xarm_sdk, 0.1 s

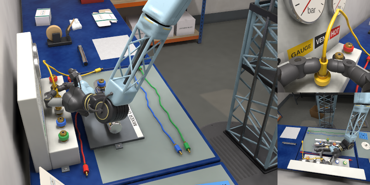R 875 -66 904, 46 -87 -16, -88 -47 1, 8, tips 0 -17 156, 30 95 176, 0 14 159, -30 95 176. Base. Camera 998 957 1574, -33 -75 -57, -91 40 0
arm.set_servo_cartesian([875.3, -66.0, 904.4, 176.0, -80.8, -58.0])
arm.set_gripper_position(46)
arm.move_thumb(0.0, -17.0, 156.3)
arm.move_index(30.3, 94.5, 176.4)
arm.move_middle(0.0, 14.4, 158.9)
arm.move_ring(-30.3, 94.8, 176.3)
base.move(0.0, 0.0, 0.0)

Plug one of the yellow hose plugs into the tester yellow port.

arm.set_servo_cartesian([875.0, -66.7, 903.2, 174.6, -80.7, -56.7])
arm.set_gripper_position(0)
arm.move_thumb(0.0, -12.0, 153.3)
arm.move_index(30.3, 94.4, 176.5)
arm.move_middle(0.0, 4.4, 153.9)
arm.move_ring(-30.3, 94.7, 176.4)
